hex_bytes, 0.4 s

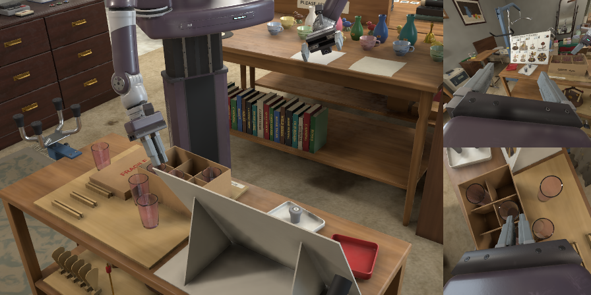R -199 664 1128, 32 86 -39, -77 0 -64, 13. L 278 492 1447, -21 7 -97, -90 37 22, 94. Base. Camera 796, -2 49 87, 100 5 0

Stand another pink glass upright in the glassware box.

A1BA8592D9247F2653DDD7FF80080C800800800000800800800
